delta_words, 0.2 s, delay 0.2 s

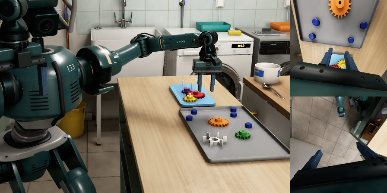R -296 309 914, 0 100 0, 74 0 68, 110. L 251 501 1583, 0 100 0, -100 0 -4, 39. Base. Camera 603, 0 32 95, 100 0 0

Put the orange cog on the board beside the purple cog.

R right 0 L right 23 down 7 near 93 tipaway 0 B500500500
